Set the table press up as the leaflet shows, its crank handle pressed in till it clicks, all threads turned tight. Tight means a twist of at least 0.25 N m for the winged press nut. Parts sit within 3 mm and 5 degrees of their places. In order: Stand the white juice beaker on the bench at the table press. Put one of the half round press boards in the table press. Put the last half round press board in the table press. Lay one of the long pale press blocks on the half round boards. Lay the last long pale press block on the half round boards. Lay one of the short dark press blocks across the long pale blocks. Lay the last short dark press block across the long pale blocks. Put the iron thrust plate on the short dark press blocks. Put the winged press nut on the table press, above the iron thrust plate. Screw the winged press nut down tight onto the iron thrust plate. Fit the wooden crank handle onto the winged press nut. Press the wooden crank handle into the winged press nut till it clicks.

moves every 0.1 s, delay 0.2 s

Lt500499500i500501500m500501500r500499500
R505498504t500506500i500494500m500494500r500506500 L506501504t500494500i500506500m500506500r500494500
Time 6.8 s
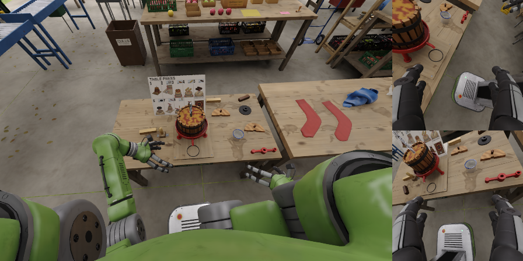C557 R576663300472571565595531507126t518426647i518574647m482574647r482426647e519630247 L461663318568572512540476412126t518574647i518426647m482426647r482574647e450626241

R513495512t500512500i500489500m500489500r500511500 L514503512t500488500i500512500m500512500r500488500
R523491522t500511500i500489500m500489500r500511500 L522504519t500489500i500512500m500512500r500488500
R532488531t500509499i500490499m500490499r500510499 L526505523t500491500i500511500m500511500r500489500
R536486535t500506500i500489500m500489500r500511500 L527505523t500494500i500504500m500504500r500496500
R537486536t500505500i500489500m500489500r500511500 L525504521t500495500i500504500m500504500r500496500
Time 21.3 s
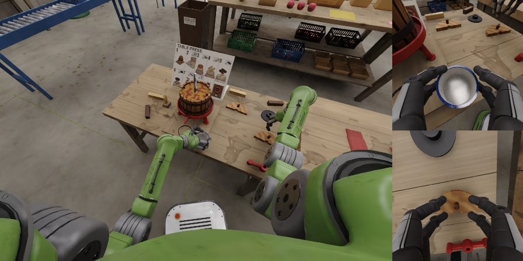C557 R613669362500600500584500446041t518472647i518529647m482529647r482471647e574616296 L503668349561560552565500424049t518537646i518473645m482457647r482543647e450635240

L443503515500494501500
L455504517500495501500
L470505517500496500500
L486505513
L497504508
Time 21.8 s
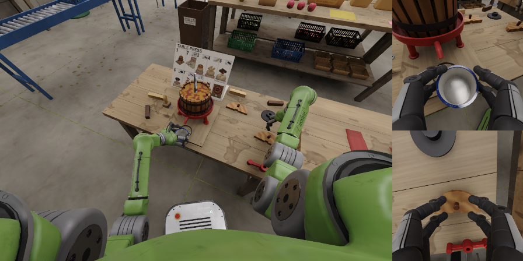C557 R613669362500600500584500446041t518472647i518529647m482529647r482471647e574616296 L478669356556560557572500430049t518537646i518473645m482457647r482543647e449635244

L502502503
hold
L499499499
hold
hold
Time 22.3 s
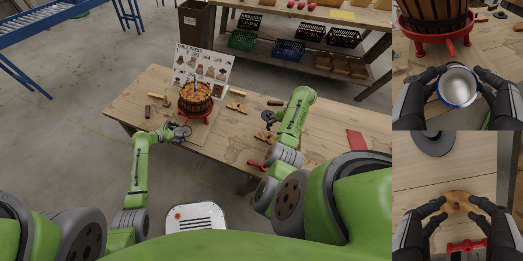C557 R613669362500600500584500446041t518472647i518529647m482529647r482471647e574616296 L476671360555560558572500431049t518537646i518473645m482457647r482543647e449635246

hold
R497499498t500505500i500495500m500495500r500505500 L498499498
R495499497 L498500498
R495506497500499500500t500505500i500495500m500495500r500505500 L503500504
R497513498t500504499i500494499m500494499r500506499 L508501513
R498520499t500511497i500484495m500484495r500516495 L513500520
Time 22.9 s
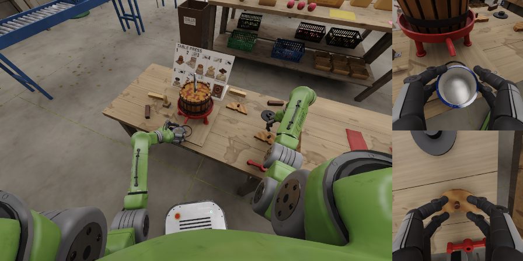C557 R612670362500600500584500446032t518476647i518524647m482524647r482476647e573617295 L476671360555560558572500431049t518537646i518473645m482457647r482543647e449635247

R499521500t500501500i500499500m500499500r500501500 L515500522
R499520499 L513500518
R499516499 L509501513
R499511499 L505503506
R499507498t500499500 L502504503
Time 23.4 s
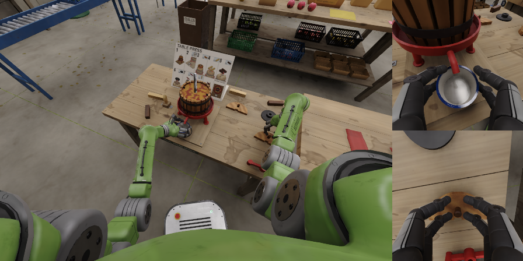C557 R611681362500600500584500446026t518479646i518521646m482521646r482479646e573620294 L483672369555560558572500431049t518537646i518473645m482457647r482543647e449635256

L500506500
L499504500
L499503499
hold
Ri500501500r500499500
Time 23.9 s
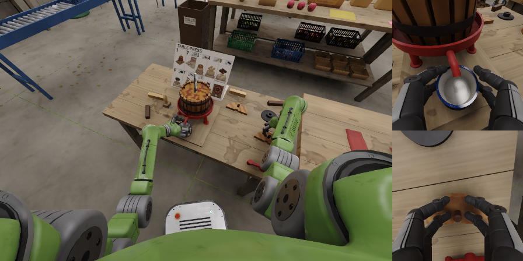C557 R611683362500600500584500446027t518478646i518521646m482521647r482479647e573621295 L483675371555560558572500431049t518537646i518473645m482457647r482543647e450635257

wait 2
L499499498
L499498498
Rm500501500
L499499499
hold
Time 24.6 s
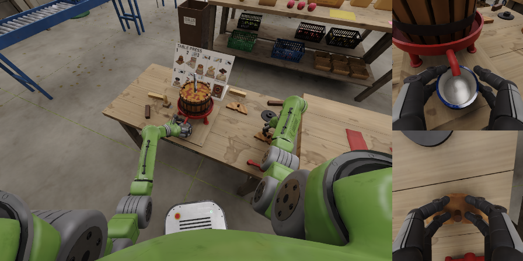C557 R611683362500600500584500446028t518478646i518522646m482522647r482478646e573621295 L483674371555560558573500431049t518537646i518473645m482457647r482543647e450635257

L499500499
hold
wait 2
R499500499t500504500i500495500m500495500r500505500 Lt500504501i500495502m500509501r500492501
R499501499 L500500499t500518503i500477505m500492503r500509503
Rt500504500 Lt500532501i500460502m500475501r500525501
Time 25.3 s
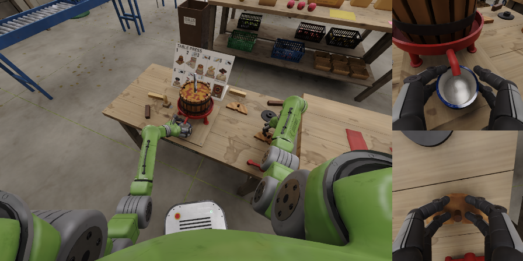C557 R611683362500600500584500446028t518478646i518522646m482522646r482478646e573621295 L483675371555560558572500431049t518538647i518473645m482457647r482543647e450635257

Rt500504500i500495500m500495500r500505500 Lt500530499i500461499m500471499r500529499
Rt500504500i500495500m500495500r500505500 L499500499i500474496m500478497
Rt500504500m500495500 Lt500507498
Rt500504500i500495500m500495500r500505500 Lt500502499r500503499
Rt500504500i500495500m500499500r500499500
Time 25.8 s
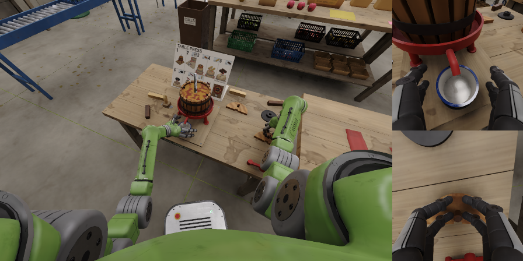C557 R611683362500600500584500446014t518485646i518515646m482515647r482485646e573621295 L483675370555560558572500431126t518573647i518428647m482428647r482572648e450635257

Rt500504500i500495500m500500499r500499500
Rt500504500i500495500m500500499
Rt500504500i500495500
R499501499t500504500i500495500
Rt500500499i500499500m500499500r500501500
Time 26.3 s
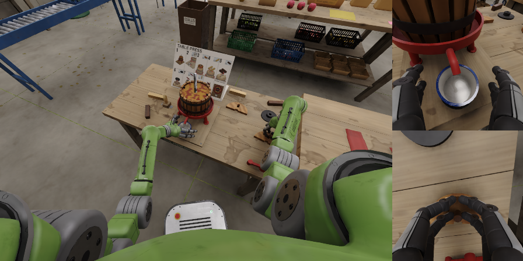C557 R611683362500600500584500446001t518491646i518508646m482515646r482485646e573621295 L483675370555560558572500431126t518574646i518426646m482427647r482574647e450635257

Rt500503498i500495497m500494498r500507498 L499498498
R499500499i500494497 L493492493
R500497499t500504499m500494498r500507498 L485485487500499500500
R500491499e500501500 L472479487499496501500
R499483499 L462475492499492501500
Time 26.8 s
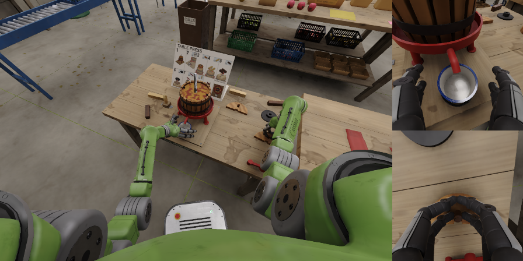C557 R611683362500600500584500446000t518493646i518506646m482515646r482486646e573621294 L480672368555560558573500431126t518574646i518426646m482427647r482574647e449635254

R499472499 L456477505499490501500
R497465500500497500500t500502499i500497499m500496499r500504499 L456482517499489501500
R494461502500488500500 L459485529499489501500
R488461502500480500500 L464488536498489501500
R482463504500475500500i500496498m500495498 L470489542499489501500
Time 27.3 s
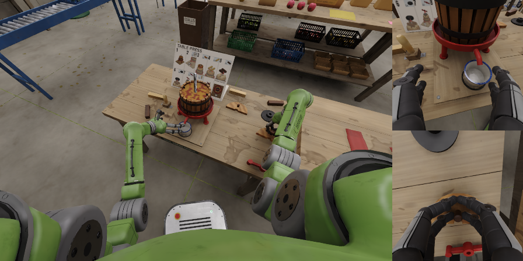C557 R610669362500600500588500452000t518493646i518506646m482515646r482486647e573617295 L460662373544562565583500444126t518574646i518426646m482427647r482574647e447632256

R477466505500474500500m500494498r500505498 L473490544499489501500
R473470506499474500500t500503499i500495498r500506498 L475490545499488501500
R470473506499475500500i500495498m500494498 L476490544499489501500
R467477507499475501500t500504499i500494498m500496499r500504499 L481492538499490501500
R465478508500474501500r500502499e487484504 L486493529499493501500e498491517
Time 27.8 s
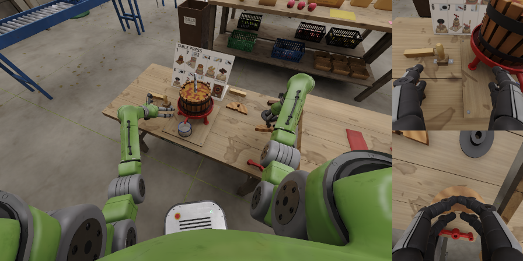C557 R599653365501600501600499494000t518493646i518506646m482510645r482491645e568611296 L446657395531564571592499461126t518574646i518426646m482427647r482574647e442626276

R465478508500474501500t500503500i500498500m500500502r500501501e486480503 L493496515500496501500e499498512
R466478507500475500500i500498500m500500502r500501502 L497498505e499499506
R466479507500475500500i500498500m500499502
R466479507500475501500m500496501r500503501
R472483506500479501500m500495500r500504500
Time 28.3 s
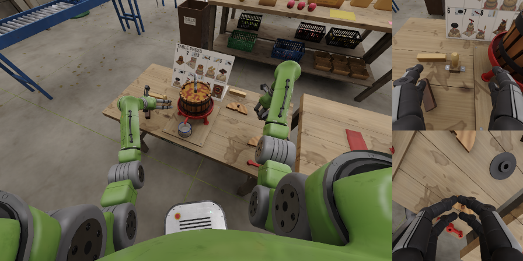C557 R581643369501600501592499539000t518494647i518507647m482509646r482492646e561605298 L442657403525565572594500467126t518574646i518426646m482427647r482574647e441624283

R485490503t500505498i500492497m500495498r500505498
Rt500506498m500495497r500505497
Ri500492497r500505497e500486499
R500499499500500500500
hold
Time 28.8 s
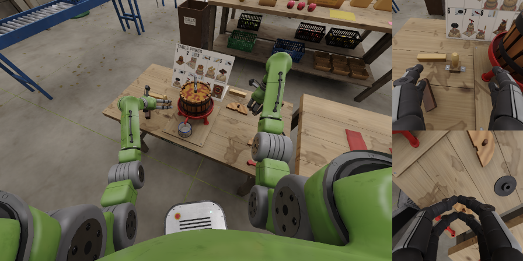C557 R574639371500600501583500555000t518495647i518507647m482506646r482494646e559602299 L442657403525565572594500467126t518574646i518426646m482427647r482574647e441624282

Rt500504498i500493497m500496498
R504505495500505500500t500500498i500497498m500500499r500500499 L495500493500496500500
R511513491500512500500t500489499i500509499m500510500r500489500 L489500483500491500500
R518523486500520500500t500479500i500521500m500520501r500480501e505507487 L485499476500487500500e502507486
R524529482500526500500t500479500i500522500m500520501r500479501e506510484 L484498475501486500500e505511474
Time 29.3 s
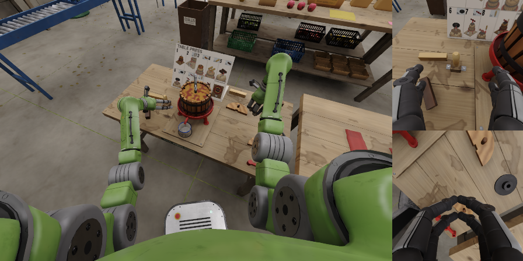C557 R576641369500600500587500549000t518492646i518507647m482509646r482492646e559603297 L440657400521565573596500472126t518574646i518426646m482427647r482574647e442626279

R527533480500529500500e507514484 L484498476501486500500
R527535480500530500500 L485501476500486500500
R527534481500530499500t500499500i500502500r500498500 L488499484500490500500
R527534481500530499500 L495500492500495500500
R524530483500527499500
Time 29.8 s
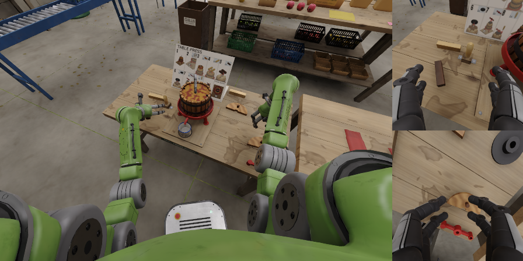C557 R589659361500600500600500501042t518471646i518529647m482528647r482471647e563610290 L432658390504564576600500495126t518574646i518426646m482427647r482574647e444631267

R520525485500522500500 L500499499
R514517489500515500500
R509511493500509499500
R504504497501505499500
hold
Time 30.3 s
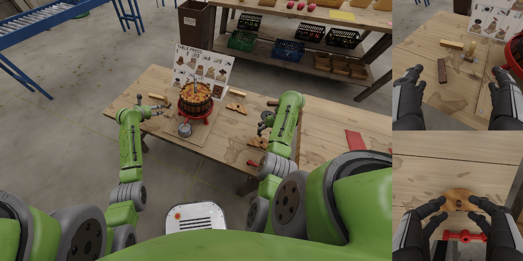C557 R598670355500600499594500467042t518471646i518529647m482528647r482471647e565615286 L431657389503564576600500496126t518574646i518426646m482427647r482574647e444631266

R499499499500500500500
hold
hold
R499507499500497500500t500501500i500499500m500498500r500502500
R498515499501496500500t500505500i500495500m500494500r500505500
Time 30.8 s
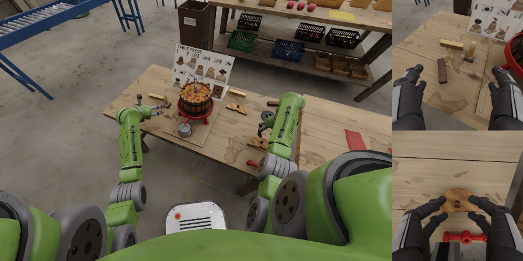C557 R599671354500600500594500466042t518471646i518529647m482528647r482471647e565615285 L431657389503564576600500496126t518574646i518426646m482427647r482574647e444631267

R497521499501497500500r500506500
R498521499t500505500i500495500m500494500r500505500
R499519499t500505500i500495500m500494500r500506500
R500516499t500505500i500495500m500494500r500505500
R500512499t500505500i500495500m500494500r500506500
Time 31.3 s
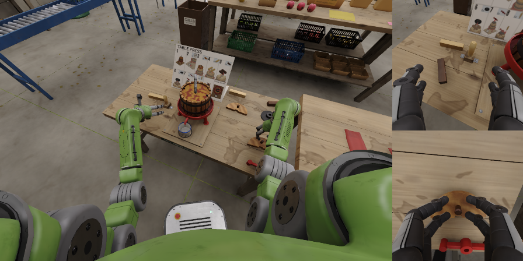C557 R598680354500600500595500470029t518478646i518523647m482521647r482478647e564619285 L431657389503564576600500496126t518574646i518426646m482427647r482574647e444631267

R500508499t500505500i500495500m500494500r500506500
Rt500505500i500495500m500494500r500506500
Rt500505500i500495500m500494500r500506500
Rt500505500i500495500m500499500r500501500
Rt500505500i500495500m500499499
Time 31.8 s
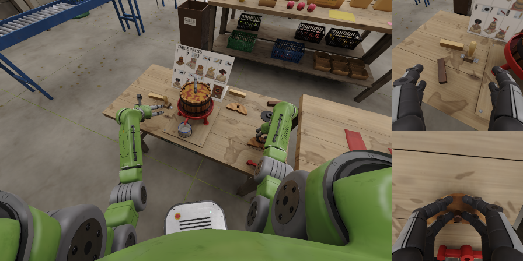C557 R598684355500600500595500469014t518486646i518515647m482515647r482485647e565620285 L431657389503564576600500496126t518574646i518426646m482427647r482574647e445631267

Rt500505500i500495500
Rt500505500i500495500
Rt500505500i500494500
Rt500504500i500494500
Rt500502499i500496498m500494498r500506498
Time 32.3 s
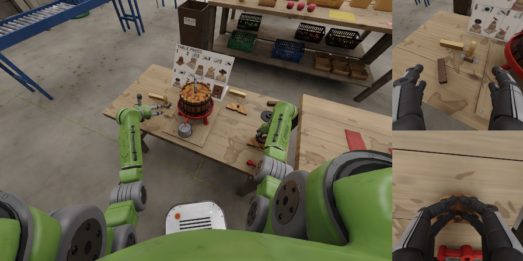C557 R598684355500600500595500469000t518493647i518508647m482515647r482485647e565620285 L431657389503564576600500496126t518574646i518426646m482427647r482574647e445631267

R499501499t500503498i500494496m500492497r500508497
Rt500501498i500496497m500494498r500507498
Rr500506498
R499499499
R499497499
R499490499
R499483499500498500500
R495478499500493500500
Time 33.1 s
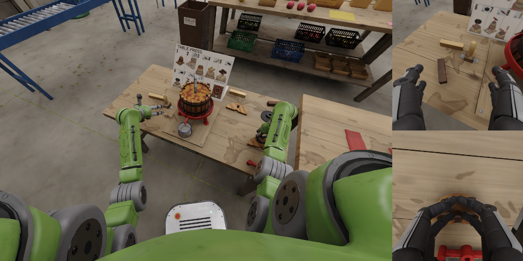C557 R598684354500600500595500470000t518493646i518507646m482514647r482486647e564620284 L431657389503564576600500496126t518574646i518426646m482427647r482574647e444631266

R488475499500487500500
R479473500500481500500e492497499
R472474501500477500500
R467476501500475500500
R464477501499474500500
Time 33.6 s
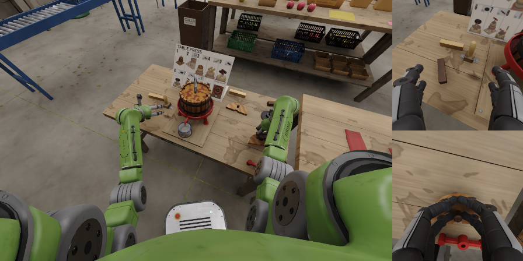C557 R592672355500600501599500490000t518493646i518506646m482514647r482486647e561617283 L431657389503564576600500496126t518574646i518426646m482427647r482574647e444631267

R463479500499474500500
R463480501499474500500
R463480501500474501500
R464480501500474501500
R464480501499474501500
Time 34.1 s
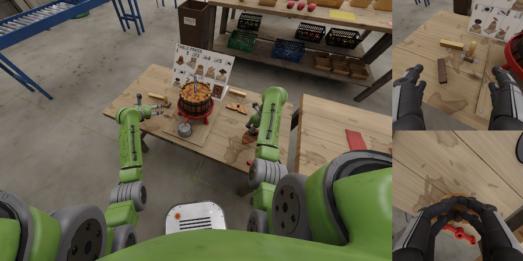C557 R574661355501600500594499535000t518493646i518506646m482514647r482486647e555614281 L431657389503564576600500496126t518574646i518426646m482427647r482574647e445631267

R464480501499474500500
R463480501500474500500e490493504
R463480500500475501500e490494504
R464480500499475501500
R464480501499475500500
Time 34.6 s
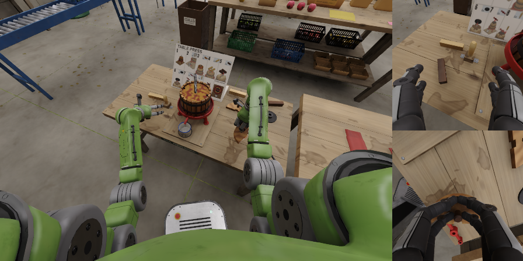C557 R555651356501600501568499573000t518493646i518506646m482514647r482486647e550610282 L431657389503564576600500496126t518574646i518426646m482427647r482574647e445630267

R464480501500474500500 L500500499
R464480501500474501500
R464480501500474501500
R464480501500475500500
R465479503500475500500
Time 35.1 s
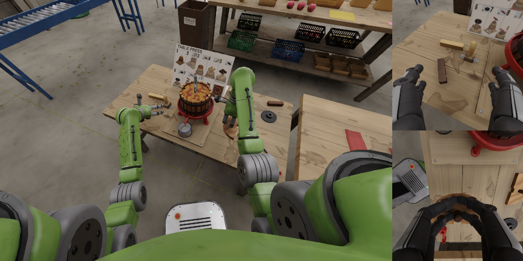C557 R537641357500600500529500596000t518493646i518506646m482514647r482486647e544604284 L431657389503564576600500496126t518574646i518426646m482427647r482574647e445631267

R465479506500475501500
R466479510500474501500
R468480513500474500500
R470479518500474500500t500503499i500495498m500493497r500507497
R473480522500475500500
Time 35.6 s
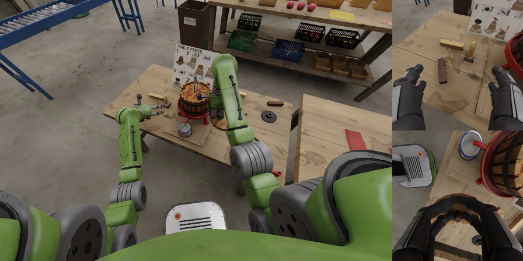C557 R519631360500600500484500599000t518493646i518506646m482514647r482486647e537596291 L431657389503564576600500496126t518574646i518426646m482427647r482574647e445631267

R475480525500475501500e485478529 Le500501501
R477481527500475501500t500503499r500507498e485478530
R480481529501474501500e485477530 Le500501501
R480482530501474500500e485478531
R480484531501474500500t500502499i500497499m500495498r500506498e485479532
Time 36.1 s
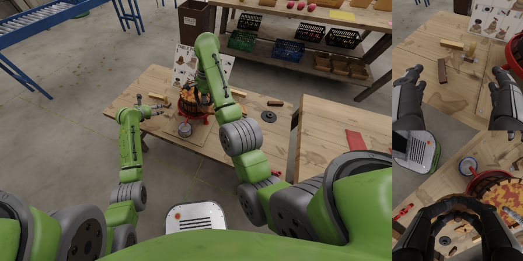C557 R506622372500600499443501582000t518494646i518506646m482514646r482486646e529584306 L432657389503564576600500496126t518574646i518426646m482427647r482574647e445631266

R480486532501475501500e485483532 Le500497502
R481495531501475501500t500503499i500495498m500493498r500507497e485487529
R482505528502477501500i500495498e487493526 Le500499502
R488519518502485500500
R495525509
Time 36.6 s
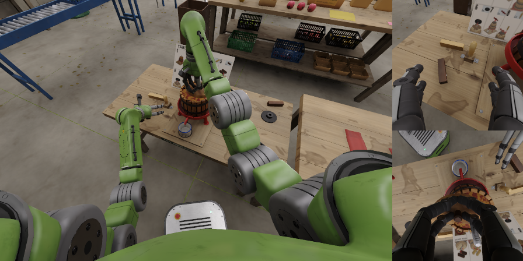C557 R495616388500600498412501548000t518494646i518507646m482514646r482486646e521574321 L432657389503564576600500496126t518574646i518426646m482427647r482574647e445631266

R501523501
R502514499501500501500
R502505499
hold
hold
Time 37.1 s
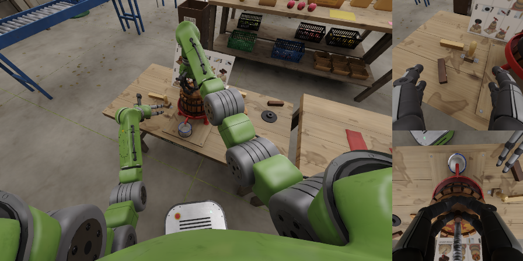C557 R492625392500600500408500540000t518494646i518506646m482514647r482486646e520580322 L432657389503564576600500496126t518574646i518426646m482427647r482574647e445630266

hold
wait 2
R502498497
hold
hold
Rt500502499i500497499m500494498r500505498
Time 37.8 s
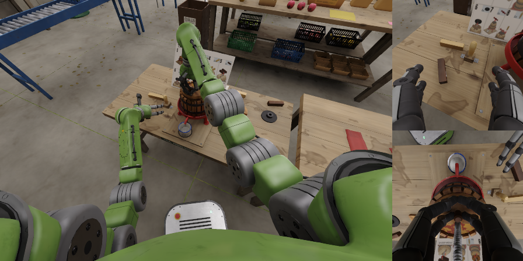C557 R493626392500600500408500540000t518494646i518506646m482514647r482486646e521580322 L432657389503564576600500496126t518574646i518426646m482427647r482574647e445630266

hold
R501499499499500500500
R502501501496500502500t500503499i500495498m500493498r500507498
R502504503493501503500
R503505503492501504500
R503505502494500503500
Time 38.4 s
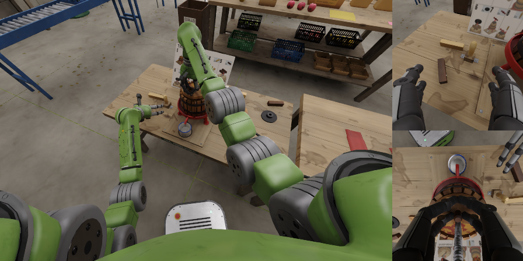C557 R493627393498600494408500540000t518494646i518507646m482514647r482486647e521577325 L432657389503564576600500496126t518574646i518426646m482427647r482574647e445630266

R503504500497500502500m500493497
R501503499
R501501500
R502501501
R502501500502500499500t500502499i500497498m500495498r500506498
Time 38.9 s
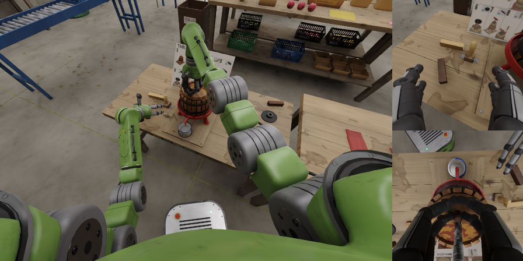C557 R493629394495599488409500541000t518494646i518507646m482514647r482486647e522573328 L432657389503564576600500496126t518574646i518426646m482427647r482574647e445630266

R501502498503500499500t500503499i500495498m500493498r500507498
R500504497505500498500r500507498
R500505496506500497500t500502499i500497499m500495498r500506498
R500505495506500497500
R500504495505500498500
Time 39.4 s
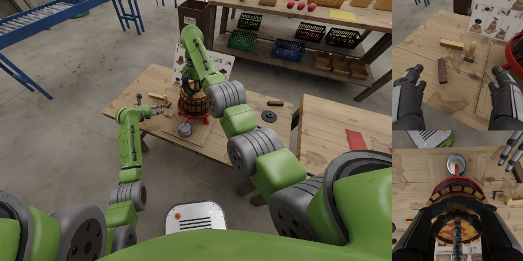C557 R494631394498600494409500541000t518494646i518507646m482514647r482486647e521578325 L432657389503564576600500496126t518574646i518426646m482427647r482574647e445630266

R500502496504500499500
hold
R500500497i500496498m500494498
Rt500503499m500493498r500507498
R501500498t500502499i500497498m500495498r500505498
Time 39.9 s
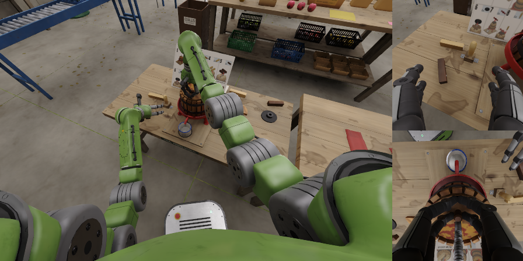C557 R493632394499600500409500541000t518494646i518507646m482514646r482486647e521584322 L432657389503564576600500496126t518574646i518426646m482427647r482574647e445630266

Ri500497499
hold
hold
hold
R501501499
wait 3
Rt500500499i500499499m500496499r500503499
R501501498t500492501i500506500m500502500r500497500
Rt500484501i500515501m500508500r500491500
R501500498t500483501i500517501m500511501r500489501
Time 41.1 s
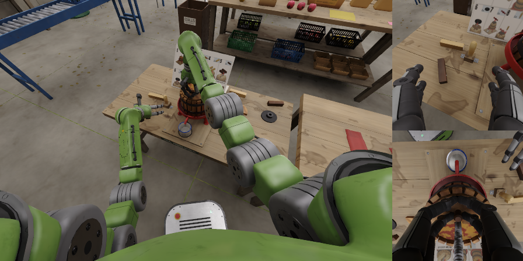C557 R493632394500600500409500540000t518492646i518508646m482515646r482486646e521584323 L432657389503564576600500496126t518574646i518426646m482427647r482574647e445630266

R501490498t500486501m500511501r500489501
R501477498500501500500t500491500i500510500m500508500r500491500
R505464495500509500500t500498500i500504500m500503500r500496500
R510461490500518500500t500501500i500501500m500500499r500500499
R519472482500527500500m500499500r500502500
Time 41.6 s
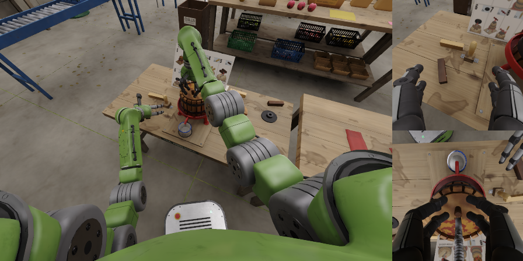C557 R494625393499600500410500544037t518473647i518526647m482527647r482473647e521579322 L432657389503564576600500496126t518574646i518426646m482427647r482574647e445630266

R526488476500531500500m500499500
R531503473499533500500e518510475
R532511474499534500500m500499500e519515477
R532516478497534502500
R533517482496533506500
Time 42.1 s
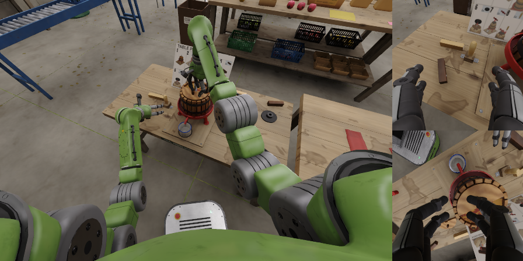C557 R506620383499600501445499583035t518475647i518525647m482526646r482475646e529579312 L432657389503564576600500496126t518574646i518426646m482427647r482574647e445630266

R534518489496531510500e527516488 Le500499501
R534519495497530513500e528519490
R533519502498530515500e528520493 Le500499501
R532518507499530515500
R530518512501529515500
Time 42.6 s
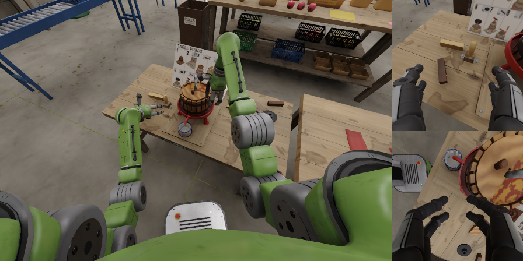C557 R522629379481598500497499600035t518475647i518525647m482525646r482475646e542587304 L431656389503564576600500496126t518574646i518426646m482427647r482574647e445630266

R528518515504529515500
R527518516505530514500
R527517516507530513500
R526517517508530513500
R526517517510530512500
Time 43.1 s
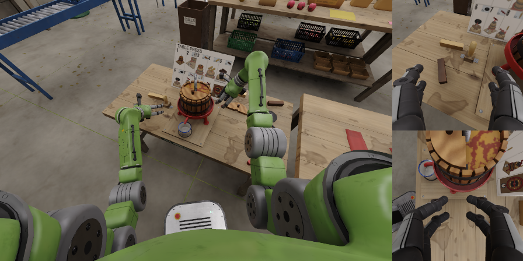C557 R536638387461590521548501588035t518475647i518525647m482525646r482475646e553598299 L431656389503564576600500496126t518574646i518426646m482427647r482574647e445630266

R525517517511530511500
R524518516512530509500
R524518516513530508500
R524519516514530507500
R522520516515530505500
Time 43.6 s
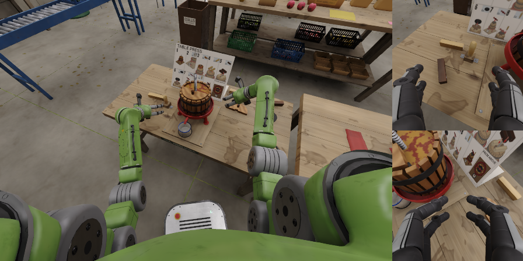C557 R549646398465575556586501551035t518475647i518525647m482525646r482475646e555611287 L431656389503564576600500496126t518574646i518426646m482427647r482574647e445630266

R520523515515530503500
R517528514515530502500
R513532511515527500500
R506532506510517499500
R501528501505506499500
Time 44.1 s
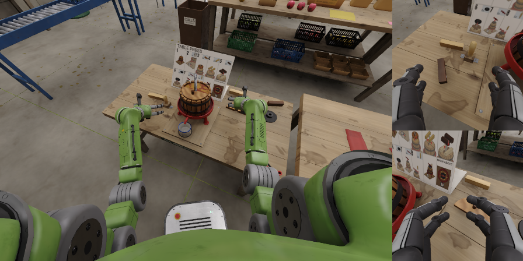C557 R560659406497557582600501503035t518475647i518525647m482525646r482475646e552622278 L431656389503564576600500496126t518574646i518426646m482427647r482574647e445630267

R499517500
R499507499
hold
hold
hold
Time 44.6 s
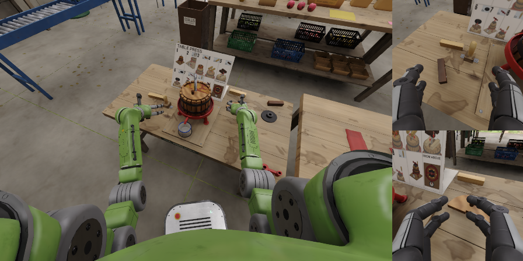C557 R561667407502553585600500497035t518475647i518525647m482525646r482475646e551625277 L431656389503564576600500496126t518574646i518426646m482427647r482574647e445630267

hold
R498499500
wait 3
B502502497
B510510490
B521520478
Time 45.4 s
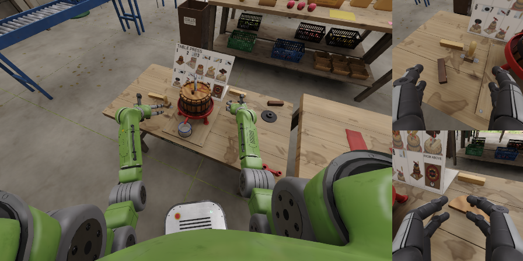C557 R560667407502553585600500497035t518475647i518525647m482525646r482475646e551625277 L431656389503564576600500496126t518574646i518426646m482427647r482574647e445630267

B532530467
B539537459
B545542454
B547543452
B545541453
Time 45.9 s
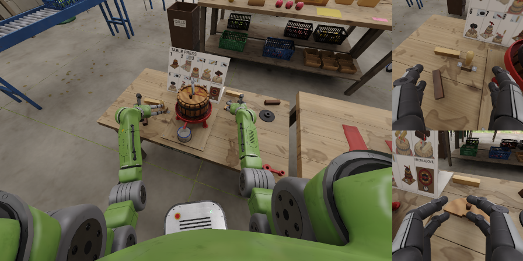C557 R560667408502553585600500498035t518475647i518525647m482525646r482475646e549625279 L431657389503564576600500496126t518574646i518426646m482427647r482574647e442630270

B540537458
B533531465
B523522476
R502498498 B511511487
hold
